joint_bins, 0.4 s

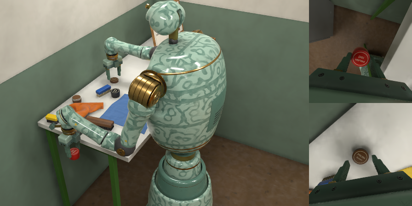R joints 60 20 -30 52 76 -119 70, 608 -303 40, -1 0 -100, -34 -94 0, 67. L joints 20 2 8 101 63 -152 55, 436 296 -15, -1 0 -100, 0 -100 0, 53. Torso joints 321. Base. Camera -463 1141 1075, 39 -72 -57, -88 -48 0

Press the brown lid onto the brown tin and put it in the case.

128 125 125 114 118 146 114 155 128 128 128 128 128 128 128 100 128 128 128 128
